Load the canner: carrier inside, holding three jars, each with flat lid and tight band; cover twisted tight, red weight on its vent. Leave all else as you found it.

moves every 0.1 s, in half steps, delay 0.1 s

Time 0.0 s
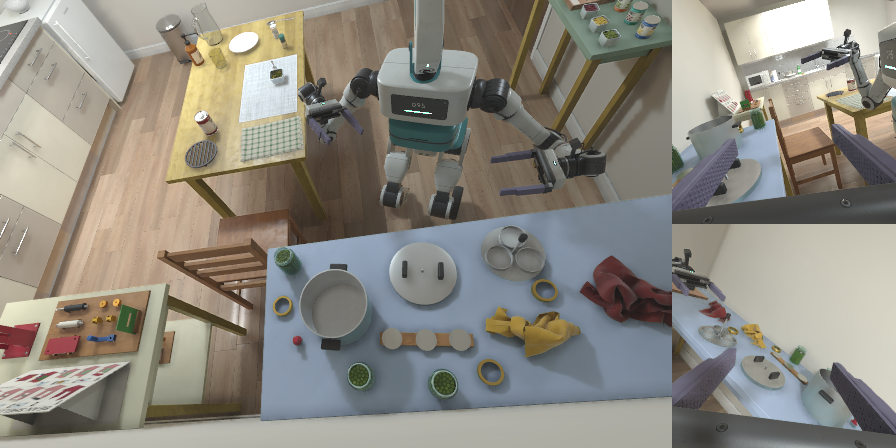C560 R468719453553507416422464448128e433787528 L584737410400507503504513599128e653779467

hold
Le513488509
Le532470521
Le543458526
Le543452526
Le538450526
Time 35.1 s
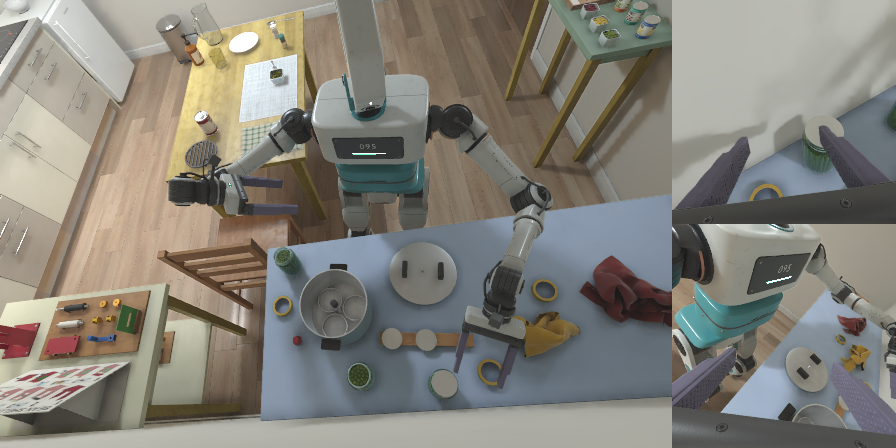C560 R432687377577559523547471416128e366705408 L548747265473564428406500534094e600723378

L542578509507500497500
L530590508
L526592508504500498500
L524584507504498498500
L518562505504500498500
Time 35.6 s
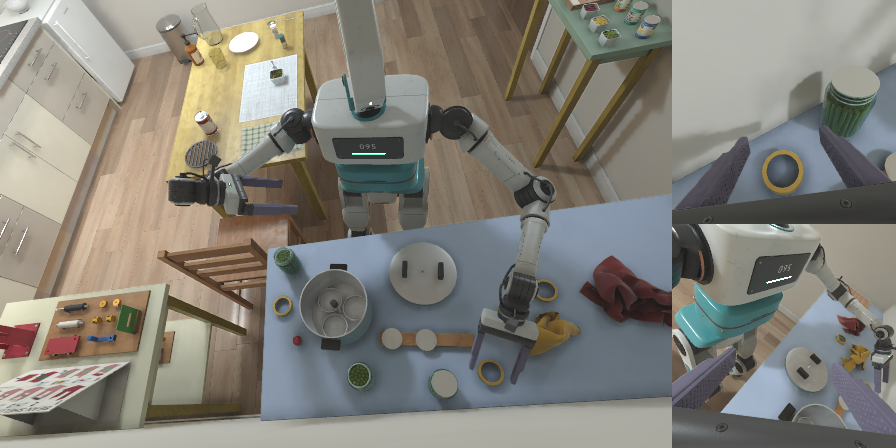C560 R432687377577559523547471416128e366705408 L560768268474568431406499535094e603727384

L512540503
L506520502
hold
hold
hold
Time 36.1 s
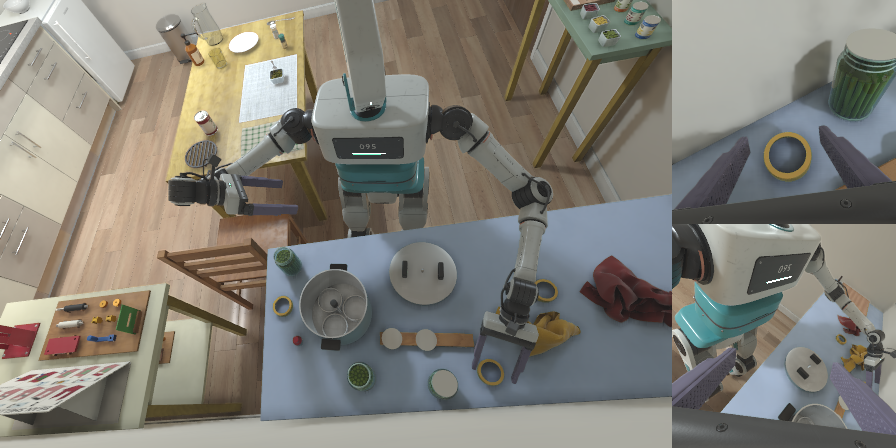C560 R432687377577559523547471416128e366705408 L563778269475569433406500535094e603730386

L500504500
L498510499
L500520500
L500528500
L500532500
L500530500
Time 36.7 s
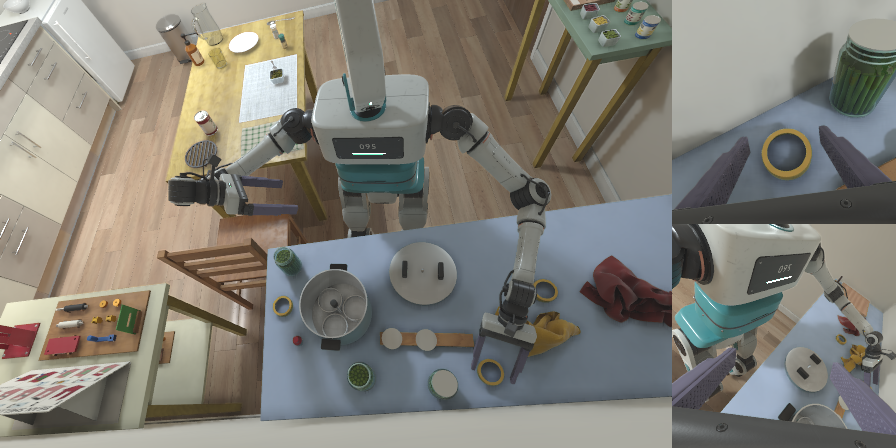C560 R432687377577559523547471416128e366705408 L562783269475569433406500535094e602732386

L498522499
L498514499500498500500
hold
hold
hold
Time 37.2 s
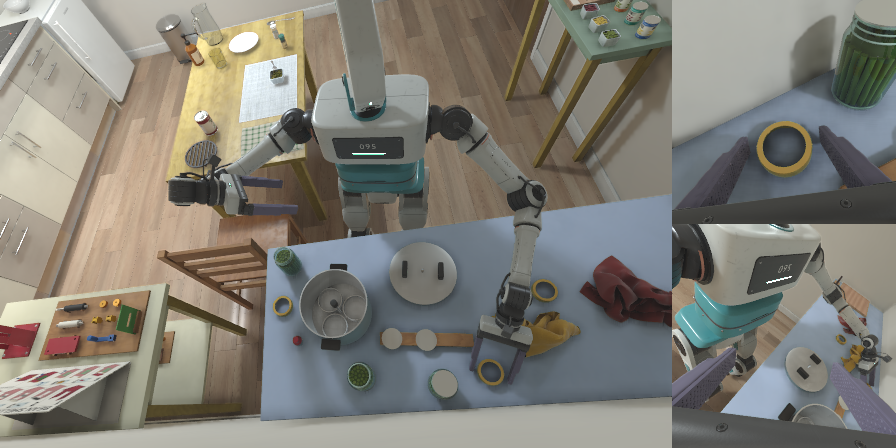C560 R432687377577559523547471416128e366705408 L562787268476569432406500534094e600733386

L500500500500500500460
L500500500500500500460
L500500500500500500460
hold
hold
L500500500500500500460
L500500500500500500490
L500500500500500500490
L500500500500500500490
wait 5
L500490500
L500476500
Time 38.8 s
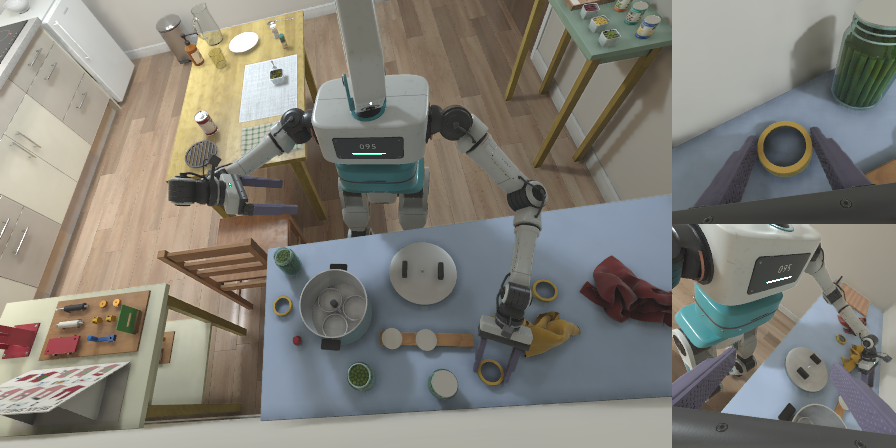C560 R432687377577559523547471416128e366705408 L562787268476570432406500534072e601733386

L494450498
L488428497
L482410495
L477400494
L476396493
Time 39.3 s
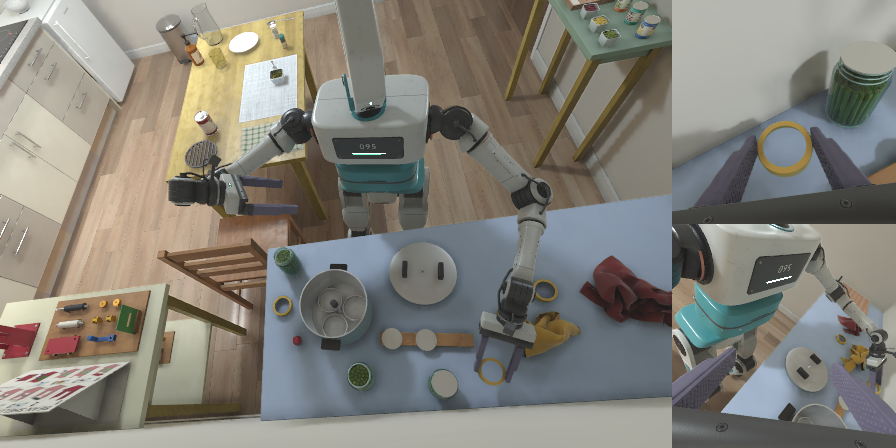C560 R432687377577559523547471416128e366705408 L559769268476569432406500534072e602727383

L473400494
L464414493
L453434488
L435470482
L415502479
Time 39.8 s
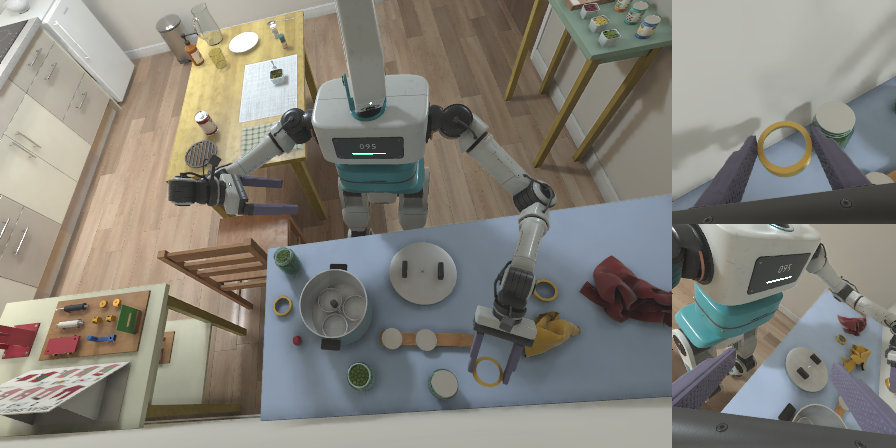C560 R432687377577559523547471416128e366705408 L549746265475569432406500534072e596721374

L407518476
L411522478
L432518483
L456512490
L479504495
